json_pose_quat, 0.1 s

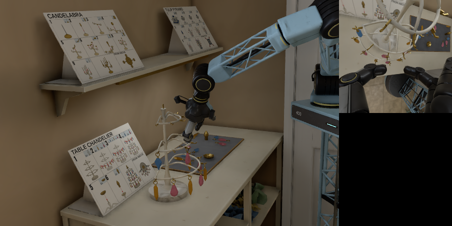R 659 -74 303, 0 -47 -88, -73 -60 32, 40, tips 0 -33 158, 30 125 157, 0 30 161, -30 122 159. Base. Camera 1190 1319 788, -29 -92 -26, -95 31 -5
{"arm": {"position": [0.659, -0.074, 0.303], "rotation": [0.221, 0.890, -0.388, 0.095], "gripper": 0.040, "thumb": [0.000, -0.033, 0.158], "index": [0.030, 0.125, 0.157], "middle": [0.000, 0.030, 0.161], "ring": [-0.030, 0.122, 0.159]}, "base": [0.000, 0.000, 0.000]}

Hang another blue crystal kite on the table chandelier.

{"arm": {"position": [0.626, -0.091, 0.309], "rotation": [0.195, 0.927, -0.309, 0.082], "middle": [0.000, 0.030, 0.160], "ring": [-0.030, 0.126, 0.156]}}
